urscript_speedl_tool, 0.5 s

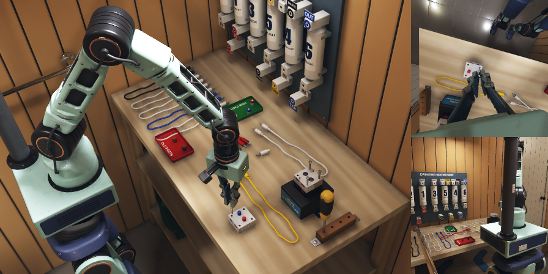R -26 1082 840, 0 100 0, -87 0 49, 7. Base. Camera 2037, -6 70 71, 100 9 0

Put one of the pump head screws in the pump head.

speedl(in_tool([0.000, 0.000, 0.024, 0.00, 0.00, 0.00]), a=5)
rq_move(255)
set_base([0.000, 0.000, 0.000])
